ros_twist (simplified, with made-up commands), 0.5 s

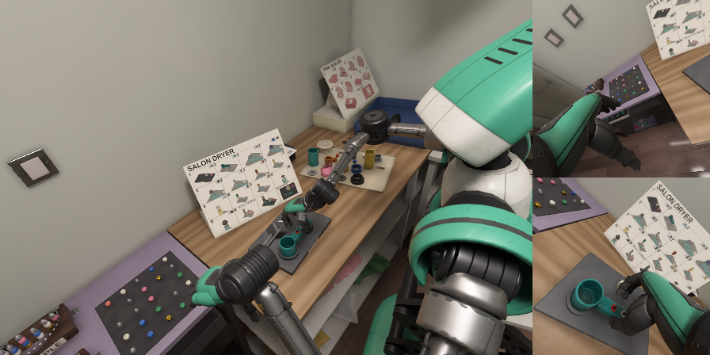R 508 40 84, 1 0 -100, 99 -11 1, 40, tips 15 18 125, 24 74 126, 6 74 125, -10 42 58, -22 41 53. L 445 429 278, 0 0 -100, -100 0 0, 96, tips 15 12 123, 21 -106 124, 4 -106 125, -13 -107 122, -28 -104 102. Base. Camera 164 602 799, 49 -64 -59, -84 -52 -15

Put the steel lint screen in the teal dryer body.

right_twist: {linear: {x: 0.000, y: 0.000, z: 0.026}, angular: {x: 0.00, y: 0.00, z: 0.00}}
right_gripper: {position: 0.044}
right_thumb: {thumb_x: 0.000, thumb_y: 0.000, thumb_z: 0.000}
right_index: {index_x: 0.000, index_y: 0.000, index_z: 0.000}
right_middle: {middle_x: 0.000, middle_y: 0.000, middle_z: 0.000}
right_ring: {ring_x: 0.000, ring_y: -0.005, ring_z: 0.010}
right_little: {little_x: 0.000, little_y: -0.002, little_z: 0.008}
left_twist: {linear: {x: 0.000, y: 0.000, z: 0.000}, angular: {x: 0.00, y: 0.00, z: 0.00}}
left_gripper: {position: 0.096}
left_thumb: {thumb_x: 0.000, thumb_y: 0.000, thumb_z: 0.000}
left_index: {index_x: 0.000, index_y: 0.000, index_z: 0.000}
left_middle: {middle_x: 0.000, middle_y: 0.000, middle_z: 0.000}
left_ring: {ring_x: 0.000, ring_y: 0.000, ring_z: 0.000}
left_little: {little_x: 0.000, little_y: 0.000, little_z: 0.000}
cmd_vel: {linear: {x: 0.000, y: 0.000}, angular: {z: 0.000}}
